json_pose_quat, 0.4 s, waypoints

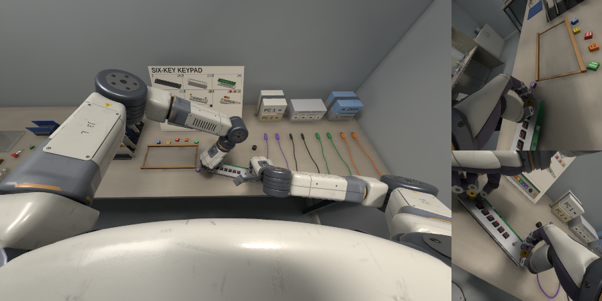R 369 -118 38, 0 0 -100, 100 6 0, 14, tips 14 31 124, 24 61 125, 6 61 125, -10 43 56, -22 42 51. L 412 65 38, 0 0 -100, 46 -89 0, 14, tips 16 -32 124, 25 -61 126, 6 -61 126, -10 -43 56, -22 -42 51. Base. Head 0 58. Camera 119 0 627, 53 0 -85, 0 -100 0
{"right": {"position": [0.369, -0.118, 0.038], "rotation": [0.000, 0.684, 0.729, -0.002], "gripper": 0.014, "thumb": [0.014, 0.031, 0.124], "index": [0.024, 0.061, 0.125], "middle": [0.006, 0.061, 0.125], "ring": [-0.010, 0.043, 0.056], "little": [-0.022, 0.042, 0.051]}, "left": {"position": [0.412, 0.065, 0.038], "rotation": [0.001, -0.971, -0.239, 0.000], "gripper": 0.014, "thumb": [0.016, -0.032, 0.124], "index": [0.025, -0.061, 0.126], "middle": [0.006, -0.061, 0.126], "ring": [-0.010, -0.043, 0.056], "little": [-0.022, -0.042, 0.051]}, "base": [0.000, 0.000, 0.000], "head": [0.001, 1.013]}

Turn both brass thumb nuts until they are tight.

{"right": {"position": [0.368, -0.118, 0.049], "rotation": [0.002, 0.462, 0.887, -0.002], "gripper": 0.020, "thumb": [0.014, 0.030, 0.124], "index": [0.024, 0.064, 0.125], "middle": [0.006, 0.064, 0.125]}, "left": {"position": [0.411, 0.065, 0.049], "rotation": [0.000, -0.858, -0.514, 0.001], "gripper": 0.021, "thumb": [0.016, -0.030, 0.124], "index": [0.024, -0.065, 0.126], "middle": [0.006, -0.064, 0.126]}, "head": [0.002, 1.013]}
